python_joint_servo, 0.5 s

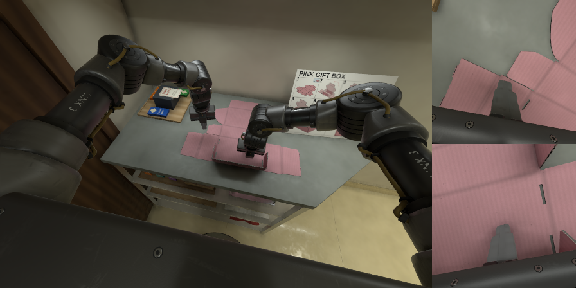R joints 85 3 -118 87 -60 -22 -6, 548 -52 17, 31 0 -95, 0 -100 0, 0. L joints 92 11 -124 66 -56 12 -15, 631 176 59, 6 -2 -100, 27 -96 4, 0. Torso joints 827. Base. Head 11 54. Camera 117 15 653, 57 12 -81, 20 -98 0
right.servo_j([1.480, 0.061, -2.058, 1.521, -1.039, -0.377, -0.109])
right.gripper.move(0.000)
left.servo_j([1.603, 0.200, -2.167, 1.153, -0.985, 0.217, -0.267])
left.gripper.move(0.000)
torso.move(0.827)
base.move(0.000, 0.000, 0.000)
head.move(0.200, 0.948)

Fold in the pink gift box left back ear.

right.servo_j([1.458, 0.056, -2.070, 1.485, -1.012, -0.376, -0.138])
left.servo_j([1.489, 0.108, -2.208, 0.841, -0.948, 0.271, -0.684])
torso.move(0.825)
head.move(0.198, 0.948)
